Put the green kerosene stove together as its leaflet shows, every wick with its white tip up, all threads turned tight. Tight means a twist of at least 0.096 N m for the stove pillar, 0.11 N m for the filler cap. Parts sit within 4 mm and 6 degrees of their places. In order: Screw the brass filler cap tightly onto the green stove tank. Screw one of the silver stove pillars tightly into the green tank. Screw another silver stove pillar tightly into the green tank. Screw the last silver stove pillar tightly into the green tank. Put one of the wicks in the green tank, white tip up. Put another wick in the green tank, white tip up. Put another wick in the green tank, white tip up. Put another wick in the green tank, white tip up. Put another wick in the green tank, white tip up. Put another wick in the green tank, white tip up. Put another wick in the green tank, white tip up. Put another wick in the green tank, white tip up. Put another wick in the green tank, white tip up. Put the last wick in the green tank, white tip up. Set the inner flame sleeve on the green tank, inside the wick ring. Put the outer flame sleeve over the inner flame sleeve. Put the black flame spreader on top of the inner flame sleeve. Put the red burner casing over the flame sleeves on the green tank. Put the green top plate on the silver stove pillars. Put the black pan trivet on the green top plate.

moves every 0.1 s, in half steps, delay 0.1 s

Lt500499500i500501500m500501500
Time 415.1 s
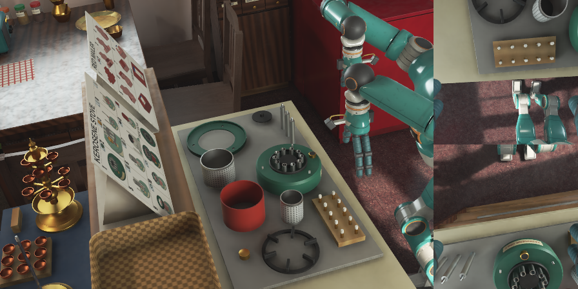C537 R582747628500600500512500401126t500425646i512574647m488574647e580702702 L567733535499600500487500599126t500575645i512426647m488426647e622695488

L498502498500494500500t500491500i500509500m500509500
L494502496500484500500t500488500i500512500m500512500
L491504491500470500500t500489500i500511500m500511500
L487508489500456500500t500492500i500511500m500511500
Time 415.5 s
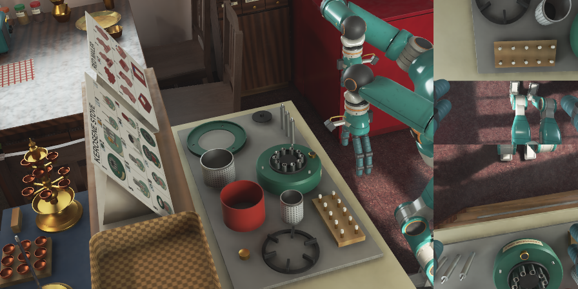C537 R582747628500600500512500401126t500425646i512574647m488574647e580702702 L565734534499600500475500597109t500564646i512438647m488438647e622696488

L483510487500446500500t500494500i500511500m500511500
L481508487500440500500t500494500i500511500m500511500
L481508487500438500500t500494500i500511500m500511500e498494506
L481510485500438500500t500493500i500511500m500511500e498494506
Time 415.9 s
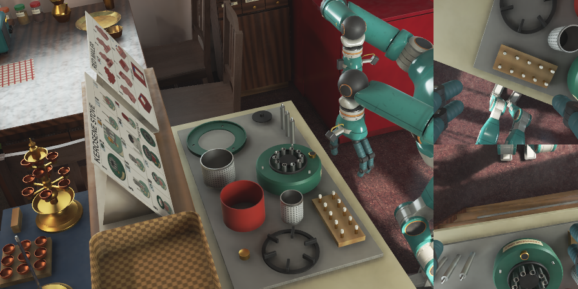C537 R582747628500600500512500401126t500425646i512574647m488574647e580703702 L561736531499600500435499576088t500556646i512451647m488451647e621695489

L481510485500438500500t500492500i500511500m500511500e498496504
L479510484500436500500t500492500i500511500m500511500
L481508485500436500500t500491500i500512500m500512500
L481510485498438500500t500491500i500505500m500505500
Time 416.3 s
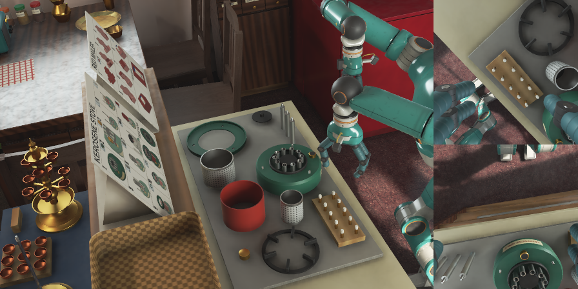C537 R582747628500600500512500401126t500425646i512574647m488574647e580702702 L557738528499600500407499537065t500546646i512464647m488464647e620695490

L481510485498440500500t500491500i500505500m500505500
L483508487500442500500t500489500i500504500m500504500
L487508489500454500500t500498499i500503499m500503499
L491506491500468500500t500490498i500510498m500510498
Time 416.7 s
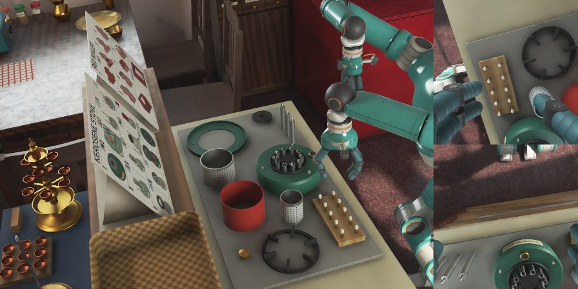C537 R582747628500600500512500401126t500425646i512574647m488574647e580702702 L553740525500600500400500496049t500536646i512469647m488469647e619695490

L494502496500482500500t500497500i500502500m500502500e500494504
L498500500500492500500t500490498i500505499m500505499
Lt500500501i500496501m500496501
hold
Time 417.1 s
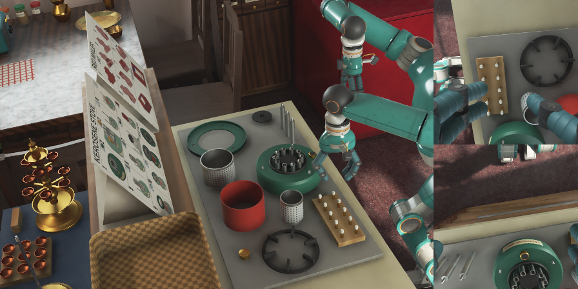C537 R582747628500600500512500401126t500425646i512574647m488574647e580702702 L553740524500600500401500487037t500528645i512474646m488474646e619695491

hold
Lt500501500 B505500503
B517501511
B532503520
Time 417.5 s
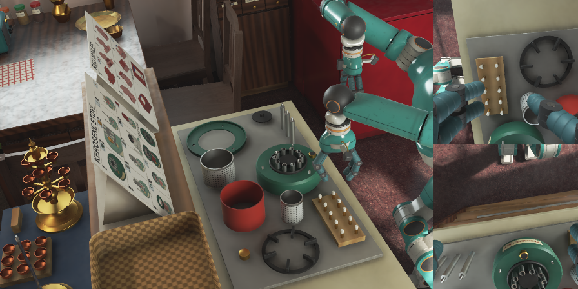C537 R580746627500600500514500401126t500425646i512574647m488574647e576702700 L552740522499600500401499486044t500531646i512470647m488470647e617695490

B546504528
L490506495 B553505532
B552505532
B545504528
